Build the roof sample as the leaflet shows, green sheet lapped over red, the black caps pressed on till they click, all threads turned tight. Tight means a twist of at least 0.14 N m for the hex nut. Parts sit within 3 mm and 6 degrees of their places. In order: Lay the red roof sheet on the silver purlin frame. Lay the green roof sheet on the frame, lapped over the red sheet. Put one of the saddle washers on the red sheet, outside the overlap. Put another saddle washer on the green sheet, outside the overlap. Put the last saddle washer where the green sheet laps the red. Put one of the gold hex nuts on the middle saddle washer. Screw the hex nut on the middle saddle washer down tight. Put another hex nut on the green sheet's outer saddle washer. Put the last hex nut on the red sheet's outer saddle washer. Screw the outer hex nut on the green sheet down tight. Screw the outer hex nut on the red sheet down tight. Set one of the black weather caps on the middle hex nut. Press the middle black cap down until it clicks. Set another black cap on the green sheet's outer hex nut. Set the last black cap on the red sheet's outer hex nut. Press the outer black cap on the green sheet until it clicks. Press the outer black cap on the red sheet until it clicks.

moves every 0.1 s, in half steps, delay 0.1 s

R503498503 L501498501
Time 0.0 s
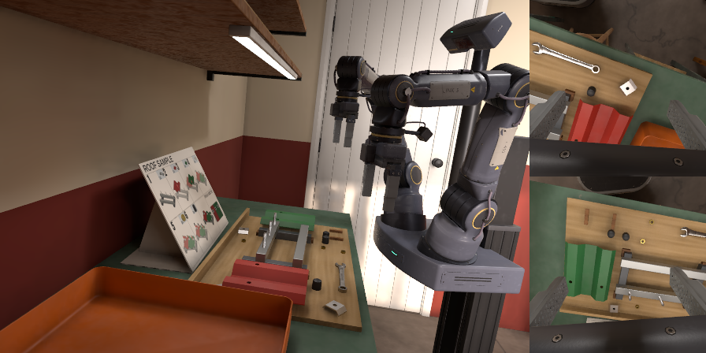C511 R568531546500600500510500401110e610483611 L570551446501600500510500401110e644483471

B500504498
B501513493
R501500499 B503526485
B505539477
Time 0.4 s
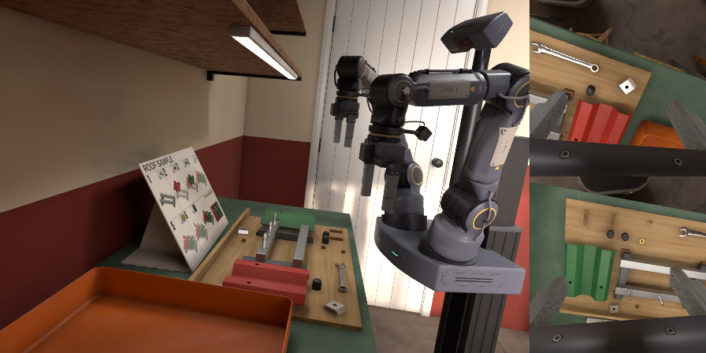C511 R568531545500600500509500400110e610483610 L569551445501600500509500400110e643483469

B506549471
B507557467
B508563464
B509566462
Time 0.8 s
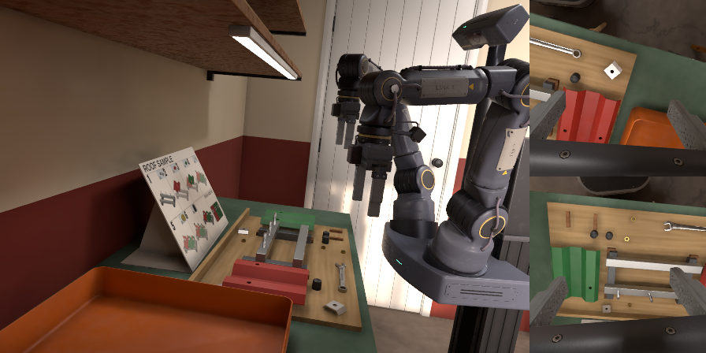C511 R567531531500600500500500400110e614483594 L559551431501600500501500400110e636483452

B509565463
B508561465
B507555468
B506547472
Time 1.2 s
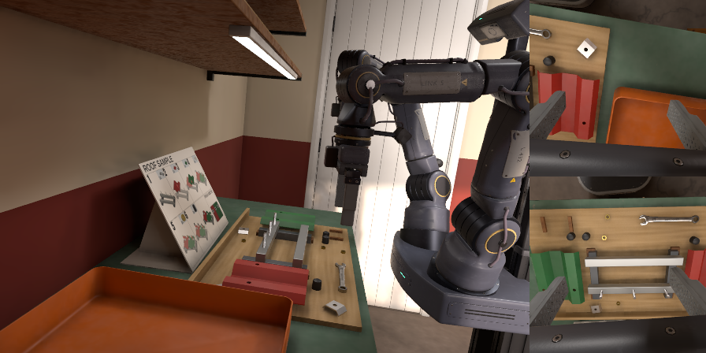C511 R563531514500600500490500401110e617483572 L545551415501600500490500401110e624483428

B504536479
B502524486
B501511494
hold
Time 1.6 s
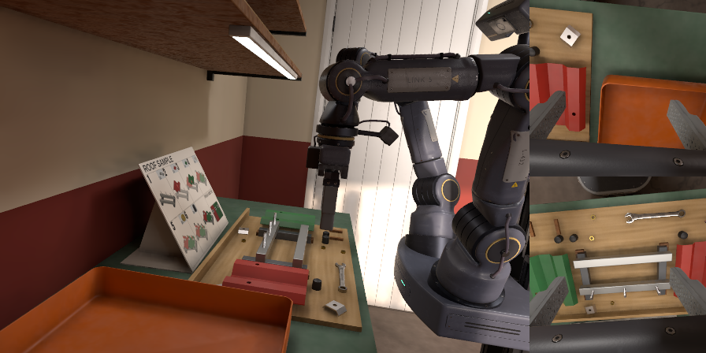C511 R561531505500600500484500401110e618483559 L537551408501600500485500401110e615483414

hold
hold
hold
hold
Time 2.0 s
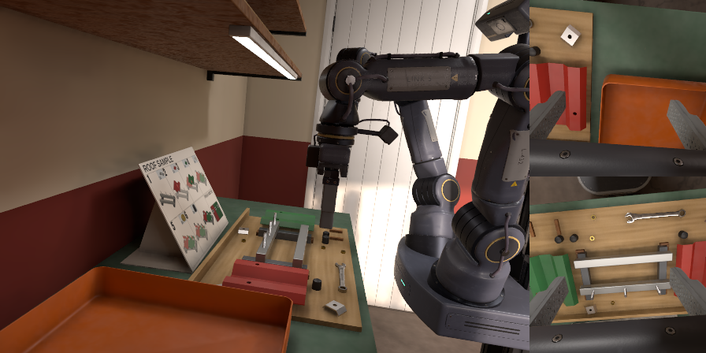C511 R561531506500600500484500401110e618483558 L538551409501600500484500401110e615483414

hold
L503498503
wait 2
R499508516500500500460 L499504518500500500460
R496520531500500500460 L496512537499500501460
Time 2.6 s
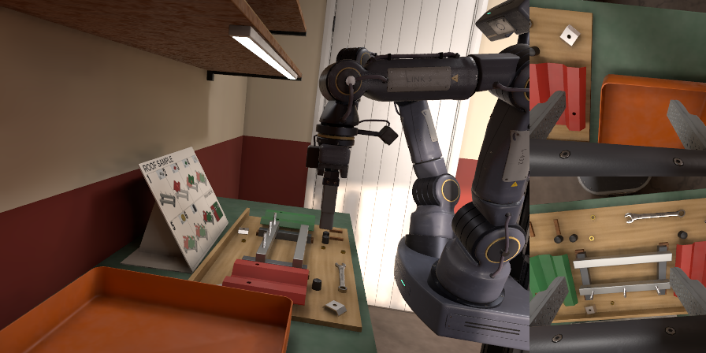C511 R561531506500600500484500401110e618483559 L537551409501600500485500401110e615483414

R490534553494500500460 L490522561493500502460
R485544567490500502500 L487530580487500502460
R482550579486500503500 L484536591482500502462
R481556583483500504460 L483538598480500504500
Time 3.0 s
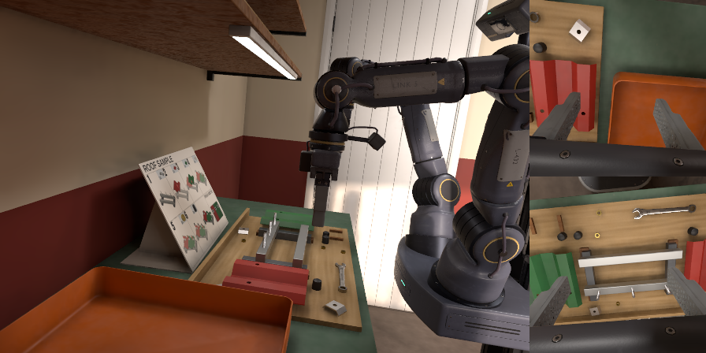C511 R558537515500600497484497401098e622483563 L535556420500600496485496401072e612483415

R481558586483500504467 L482538600478500504500
R480556584483500504500 L482538597476500505500
R478556583480500504500 L480538599476500505500
R480556582480500504500 L482536597476500505500
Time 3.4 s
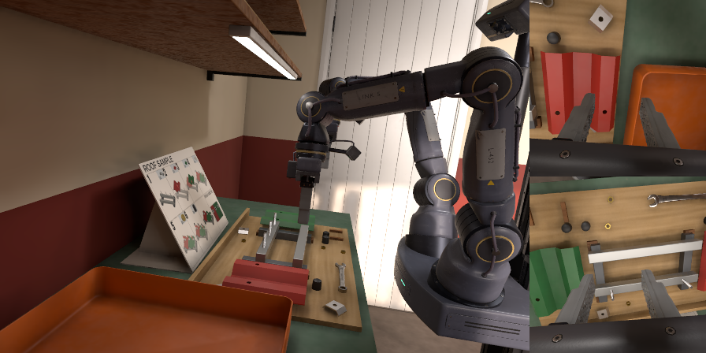C511 R553551535498598483485483403050e628484572 L530565443497597477485477404048e598485424

R480556582480500504500 L483538596475500504500
R480556582480500504500 L483538593475500504500
R478556583479500505500 L484536586475500504500
R480556582480500504500 L486536569476502505500
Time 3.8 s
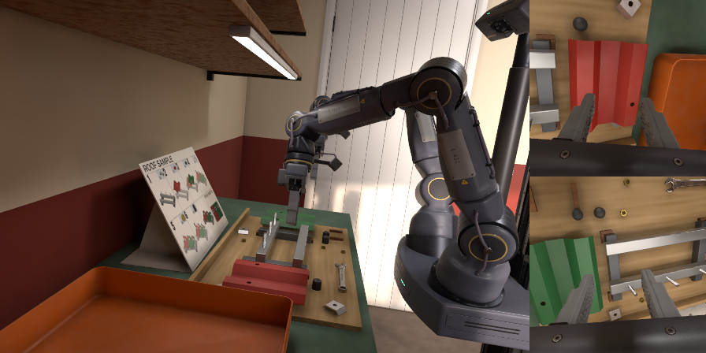C511 R548563552495595468485468406050e626487578 L526573463494591459486459410048e583491441

R481556583480500504500 L492548541476502505500
R480556582480500504500 L497560519479500505500
R480556582480500504500 L500566503480500504500
R480554582480500504500 L500564497483500504500
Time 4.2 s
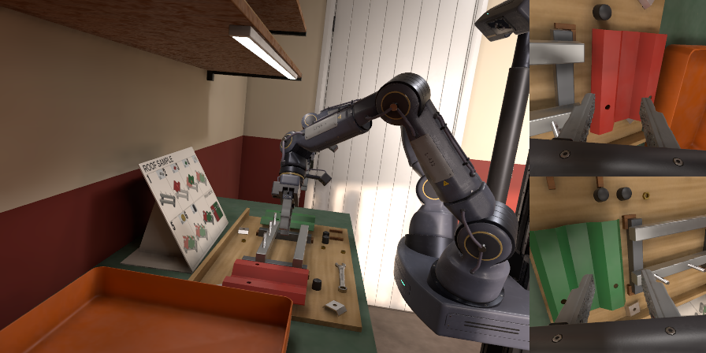C511 R543575569493589454486454412050e619495587 L524584471491583445487444418048e576497455

R479554579480500504500 L501552496486500503500
R481552572483500504500 L501536496493500502500
R485548554486500503500 L503518497497500500500
R492546539487502502500
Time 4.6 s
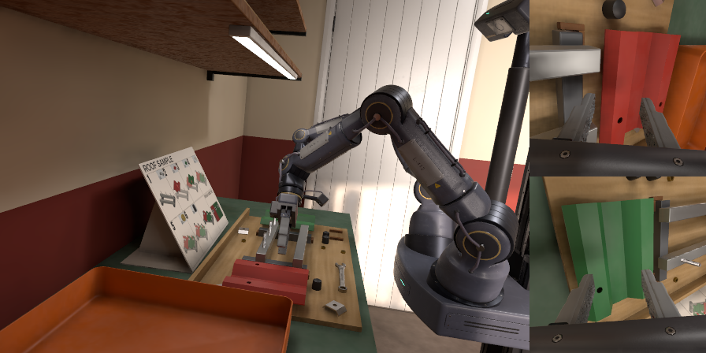C511 R539585584492582444488443419050e613504595 L524593471490578438488437423048e573501460

R495538517490502502500
R497530506496500502500
R501514499499500501500
hold
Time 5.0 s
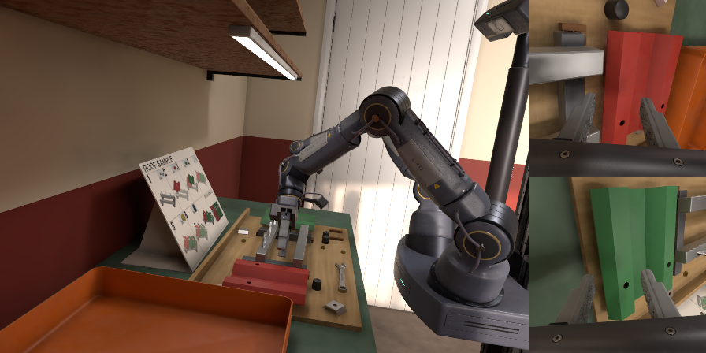C511 R538594590490578438488437423050e609512600 L524594470490578438488437423048e573502460

R503498497
hold
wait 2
L501498496
R501496496
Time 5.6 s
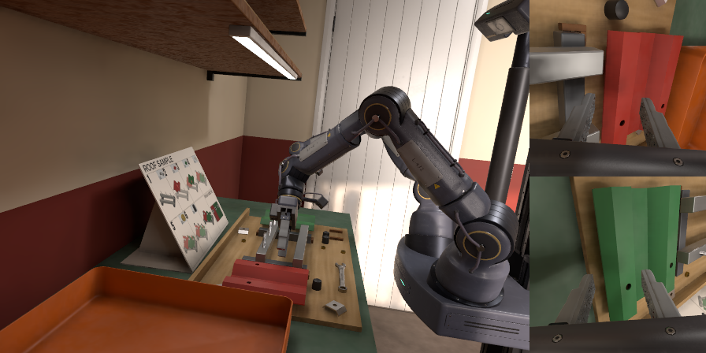C511 R538595590490578438488437423050e609513601 L524594470490578438488437423048e573502460

hold
L503498497
R503498497
hold
L501508490
L499524477
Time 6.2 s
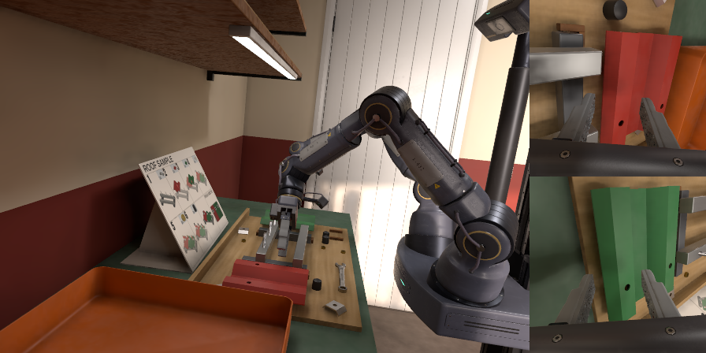C511 R538595589490578438488437423050e609512601 L524594470490578438488437423048e573502460

L497536468
L496538466
L496534469
L496526475
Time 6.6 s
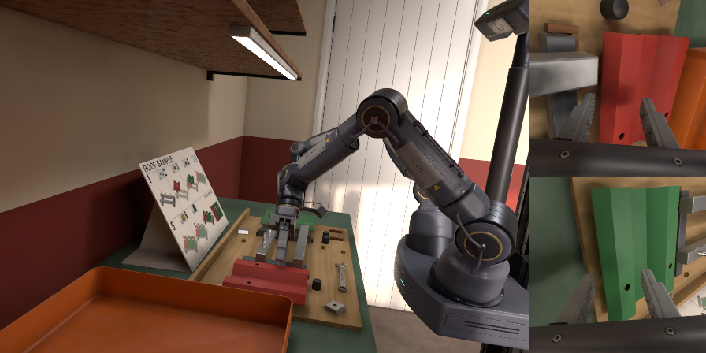C511 R538594589490578438488437423050e609512601 L524600465490578438488437423048e571503458

L499516483
Le493506493
hold
hold
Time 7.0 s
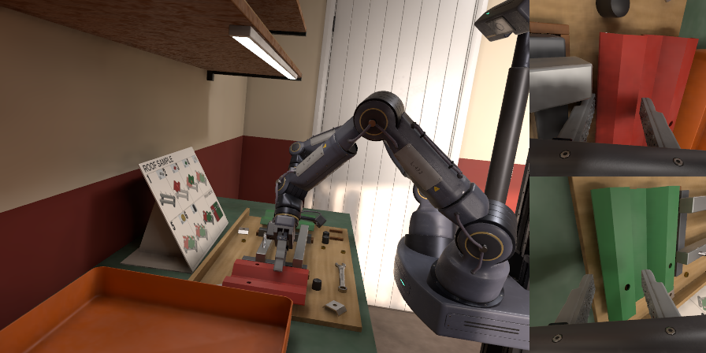C511 R538594589490578438488437423050e609512601 L523604461490578438488437423048e569505457

L501498499500500500460
L501498499500500500460
L501500499500500500460
L501500499500500500460
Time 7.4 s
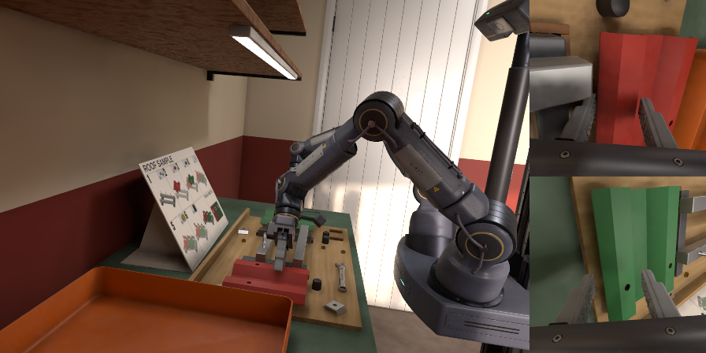C511 R538595589490578438488437423050e609512601 L523604462490578438488437423040e569505457

L501500499500500500490
L503500497500500500490
L503490497500500500490
L503474497
L500452500
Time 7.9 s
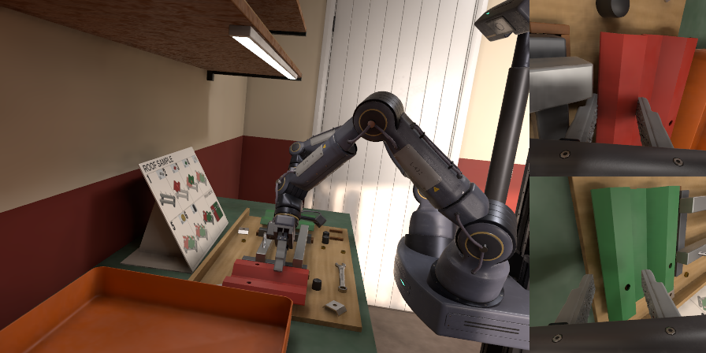C511 R538595589490578438488437423050e609512601 L523604462490577437488437424040e569505457

L502434504
L505436518503500500490
L509438538503500500471
L509458541
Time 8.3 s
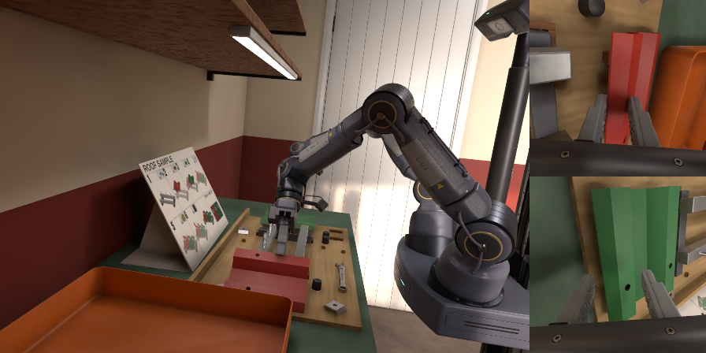C511 R538595589490578438488437423050e609512601 L523592463490577437488436424021e574500455

L507482525
hold
hold
hold
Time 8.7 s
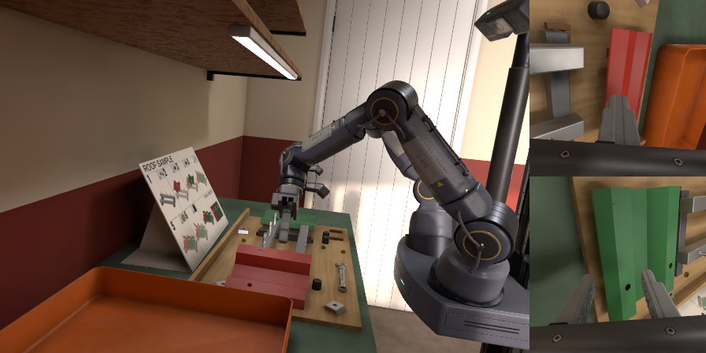C511 R538595589490578438488437423050e609512601 L524587469490577437488437424000e575499457

L501498499
hold
hold
L503500497
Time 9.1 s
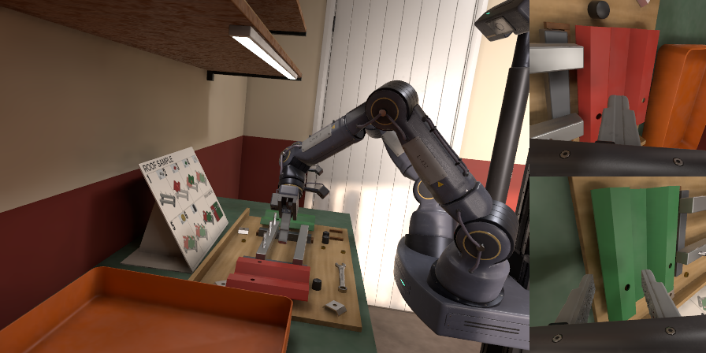C511 R538594589490578438488437423050e609512601 L524587469490578438488437423000e575499457

hold
L501500496503500500500
L497508486515500498500
L490520475534500496500
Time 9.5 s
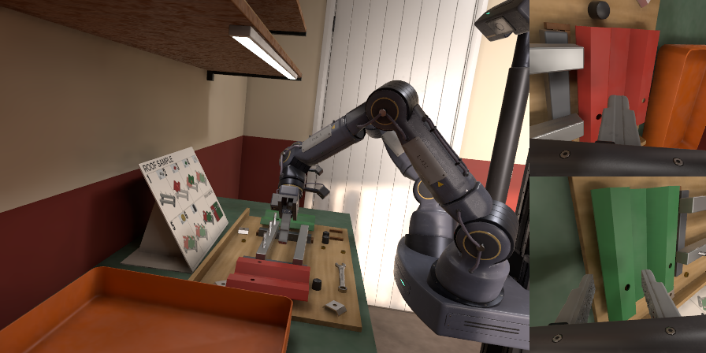C511 R538595589490578438488437423050e609512601 L524587469490578438488437423000e575499457

L485536457558500490500
L481546447576500488500
L479550446575500490500
L482550454562500492500
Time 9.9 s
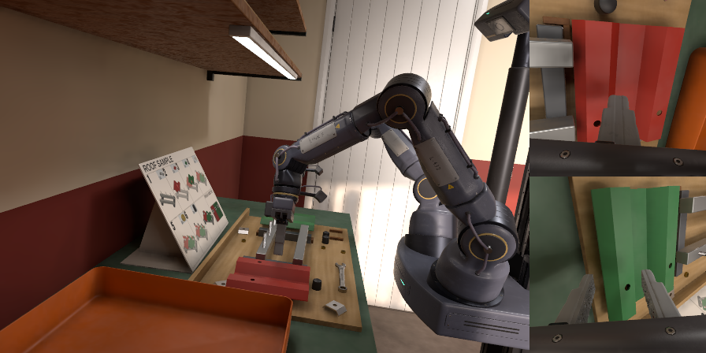C511 R538594589490578438488437423050e609512601 L520595460497597477485477404000e577497431

L489546465539500495500
L495538473
L499522483
L499508483
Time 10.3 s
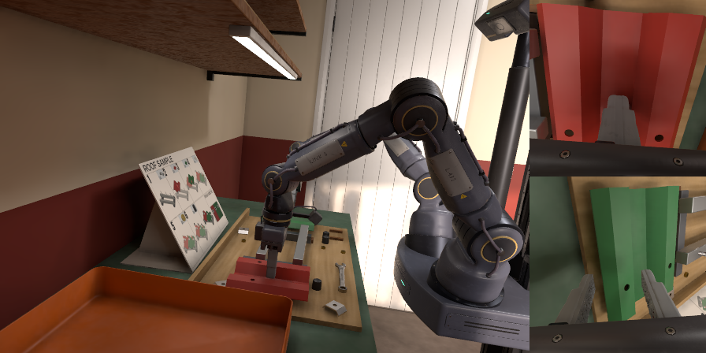C511 R538594589490578438488437423050e609512601 L518604454500600500484500401000e575500422

L499500480
L498498479
L499498480
L501498482
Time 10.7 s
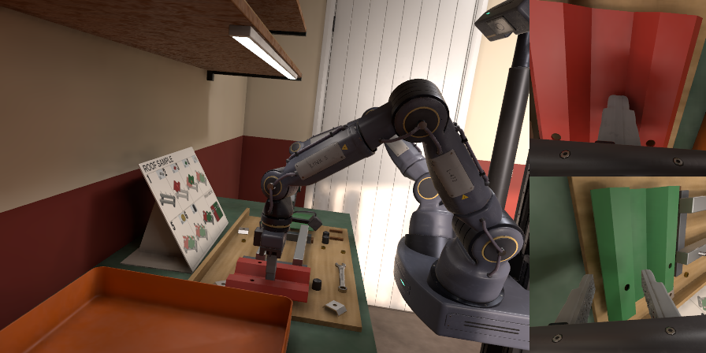C511 R538594589490578438488437423050e609512601 L518605450500600500484500401000e575501421

L499498486
L500498489
L501484499
L503466506497500500540
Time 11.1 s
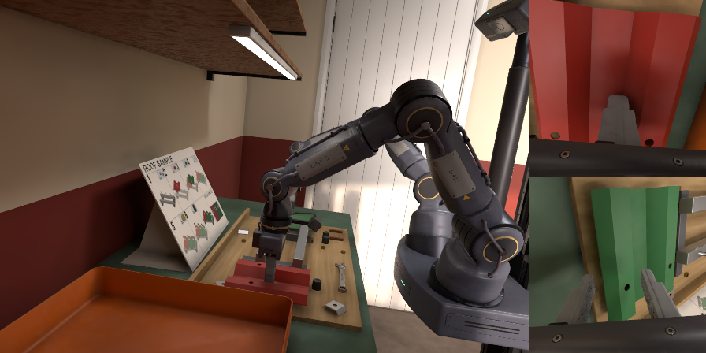C511 R538594589490578438488437423050e609512601 L517604447500600500485500401000e576501420

L508452521485500502540
L514452538469500504540
L521464557454500506540
L523480570442500510540e479500608
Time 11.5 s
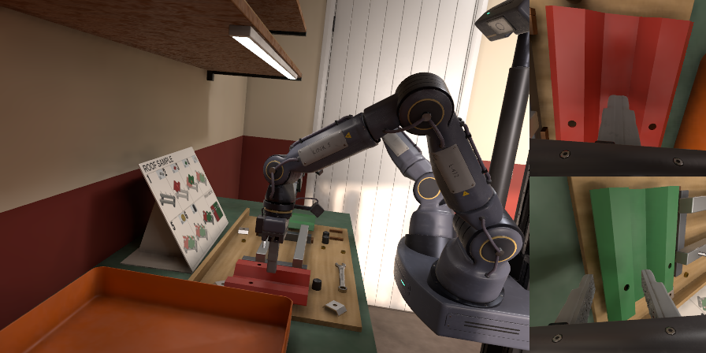C511 R538594589490578438488437423050e609512601 L519595453498599485485485402008e578496430

L521492566440500510533
L519500556442500510500
L516504542454500509500
L513504531468500506500
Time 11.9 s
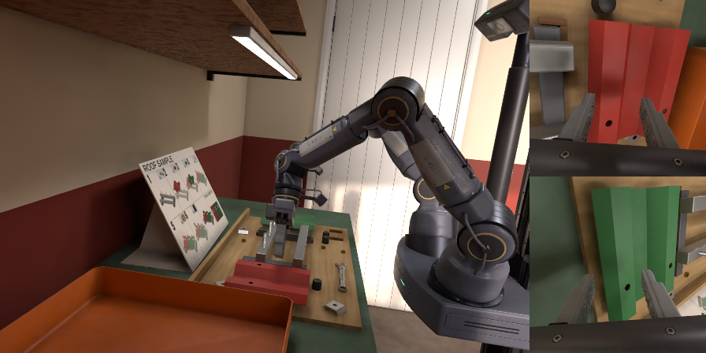C511 R538595589490578438488437423050e609512601 L522594465492587450487450415048e574498449

L506502514483498504500
L503500503
L501498499500500500500
hold
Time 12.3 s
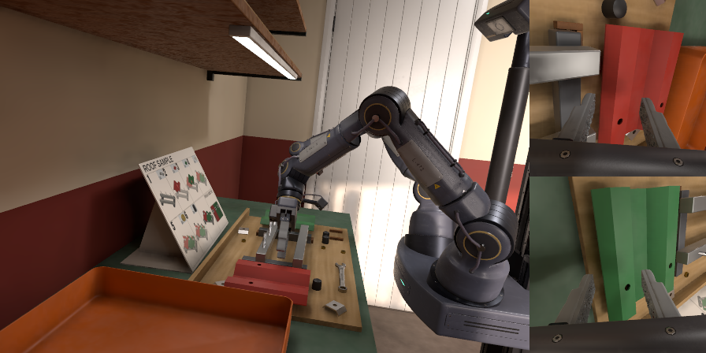C511 R538594589490578438488437423050e609512601 L524594469490577437489437423048e572502459

L503502497
L501514487501502499500
L498528476
L496534469
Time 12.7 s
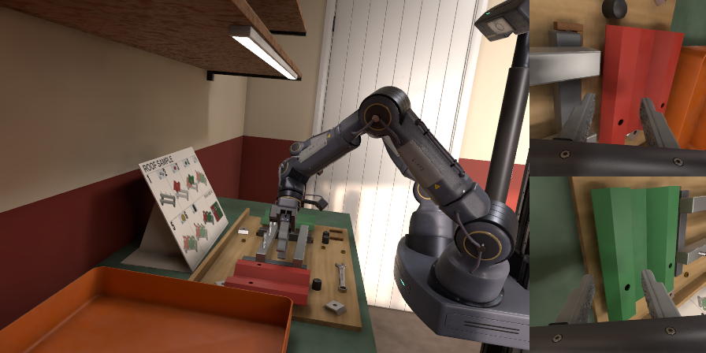C511 R538594589490578438488437423050e609512601 L524596468490578438488437423048e572502459

L497536470
L498528476
L498520482
L501512487
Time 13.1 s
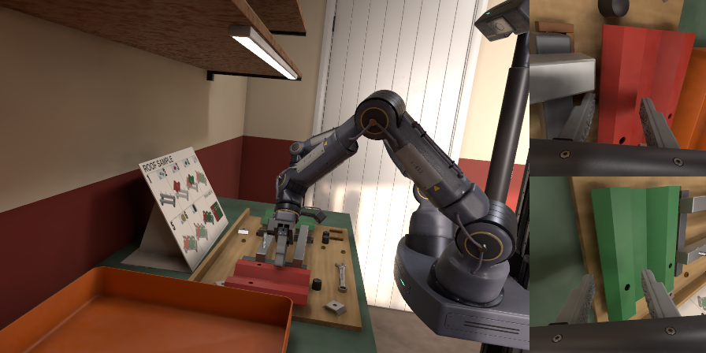C511 R538595589490578438488437423050e609512601 L523603463490578438488437423048e570504458

L502508491
hold
hold
L501498499501500499460
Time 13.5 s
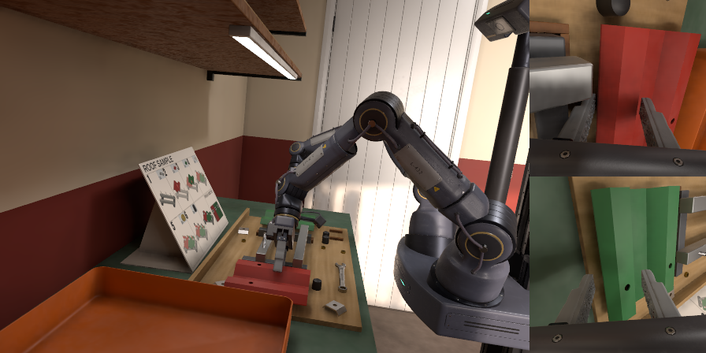C511 R538594589490578438488437423050e609512601 L523605461490578438488437423048e569505457

L501498499501500499460
L500500497500500500460
L501500499
hold
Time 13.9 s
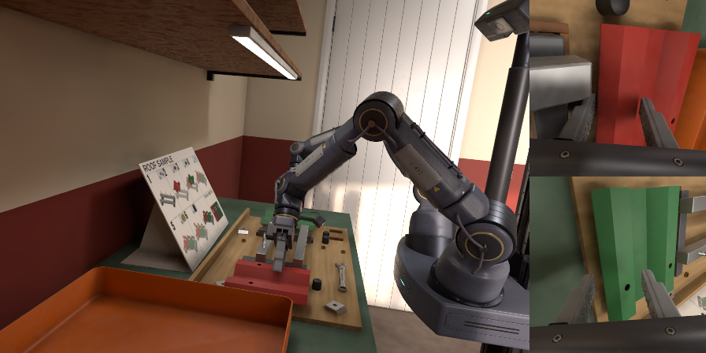C511 R538594589490578438488437423050e609512601 L523605461490578438487437423040e569505457

L501498499500500500490
L501498499500500500490
L501494499500500500490
L501490499
L503482497
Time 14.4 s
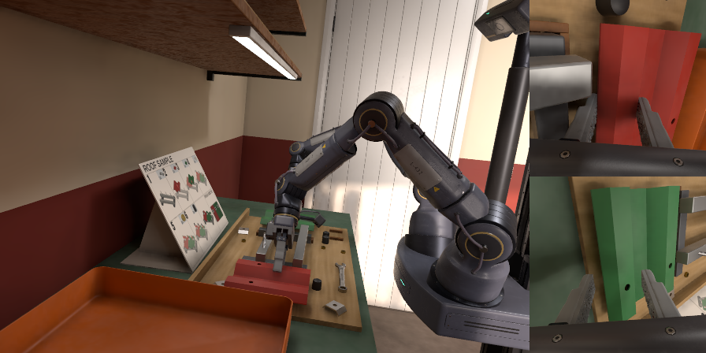C511 R538595589490578438488437423050e609512601 L523604462491578438487437423040e569505457

L503480497
L501484499
hold
hold
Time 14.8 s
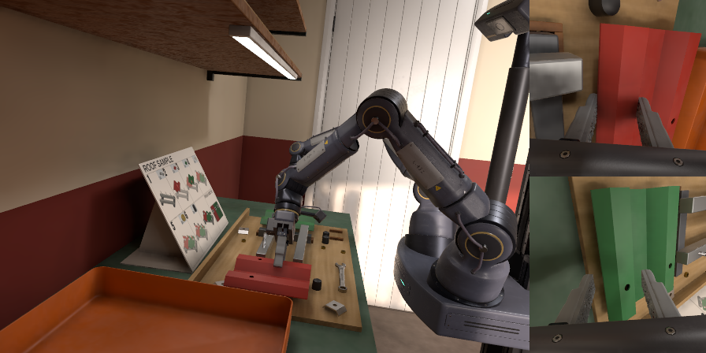C511 R538594589490578438488437423050e609512601 L523601462491578438487437423040e570503456

hold
L503482497
L501464499
L503448506
L504442517
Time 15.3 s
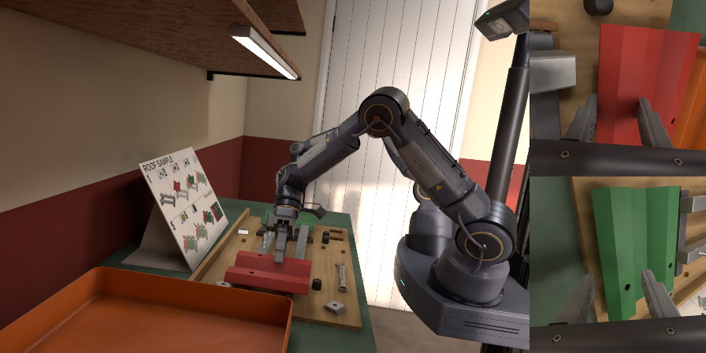C511 R538594589490578438488437423050e609512601 L523598462491578438487437423040e572502456

L507444539
L510452560
L513460580
L514468591
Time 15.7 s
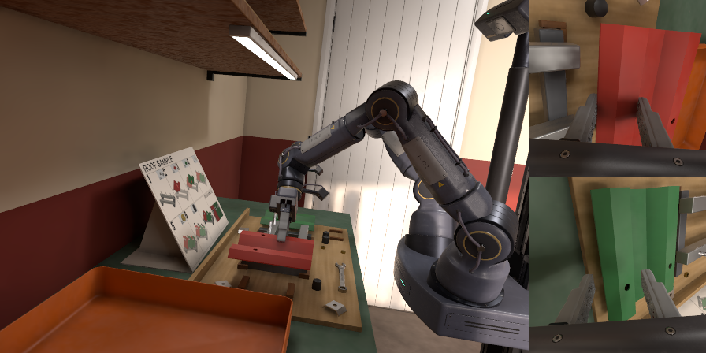C511 R538594589490578438488437423050e609512601 L524587469491578438487437423040e575499458

L516480596
L516488596e494528557
L514494589
L512498579501500501500
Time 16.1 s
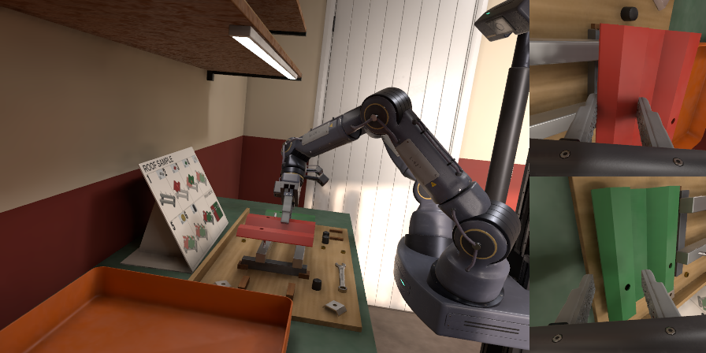C511 R538594589490578438488437423050e609512601 L527582492491578438487437423040e575504472

L513508566
L511516553
L506524538
L505528524
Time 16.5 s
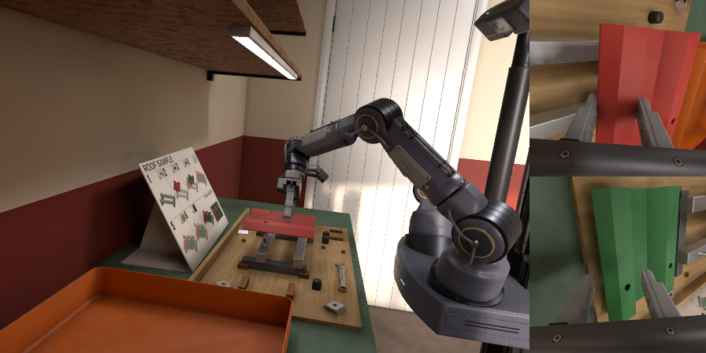C511 R538595589490578438488437423050e609512601 L529584504491578438487438423040e575509480

L505526513
L503518506
L501508501
L501502499
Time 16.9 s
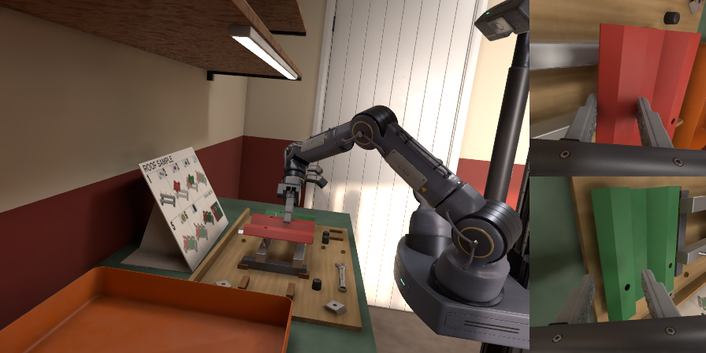C511 R538595589490578438488437423050e609512601 L529589508490578438487438423040e574512483

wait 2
L501500496
L500506497
L500508497
L501508499
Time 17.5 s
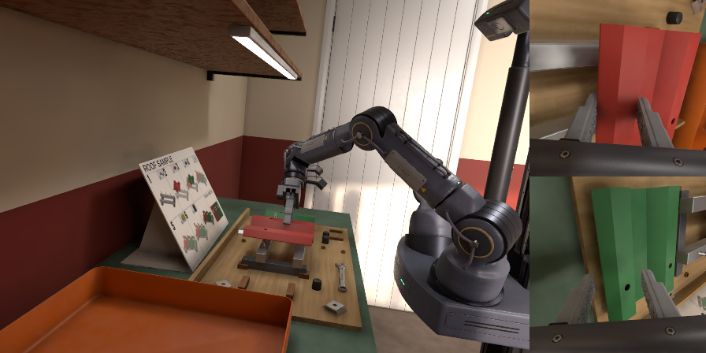C511 R538594589490578438488437423050e609512601 L529590508490578438487438423040e574513484

L503506497
L503506497
L501506499
L501508499
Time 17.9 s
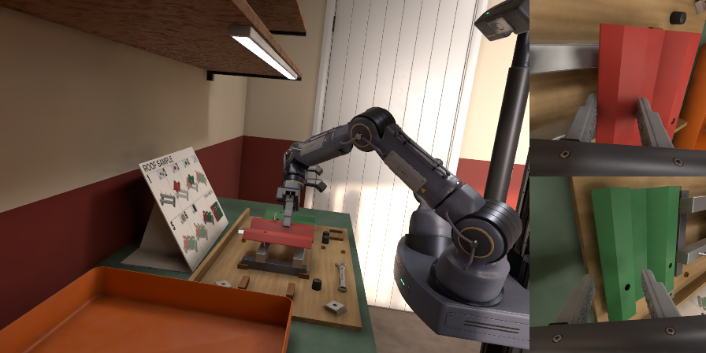C511 R538594589490578438488437423050e609512601 L529592508490578438487438423040e574514484

L501510499
L503510497
L503510497
L501510499
